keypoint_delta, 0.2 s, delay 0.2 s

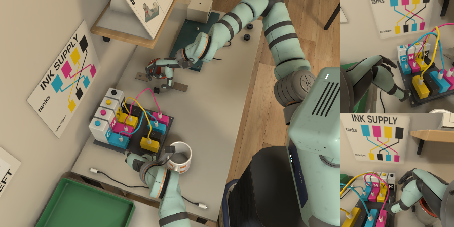R -50 738 540, -38 76 -53, -81 0 58, 25, tips 13 12 91, 13 64 92, 6 36 62. L -92 810 325, 10 79 61, 98 1 -17, 46, tips 13 0 102, 13 -82 104, 6 -36 62. Base. Camera 1739, 0 87 50, 100 0 0

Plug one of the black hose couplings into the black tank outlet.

R517467424535527532542528513t501505499i501493499m500500500 L481501517506533434501533453t500502501i500500501m500500500 B500500500
